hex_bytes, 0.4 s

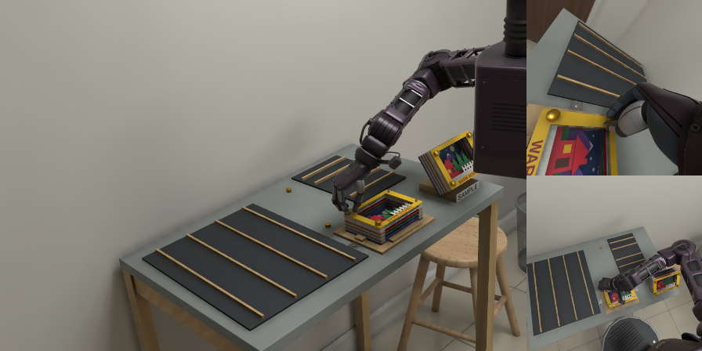R 121 765 1413, 0 100 1, -98 0 -21, 6, tips 13 29 104, 17 46 105, 3 48 105, -10 42 102, -23 44 92. Base. Camera 834, -5 42 91, 99 11 0

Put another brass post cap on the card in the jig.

800800800800800800D4F7FD75082680786F8157F087481F8008418007F9841801800800800
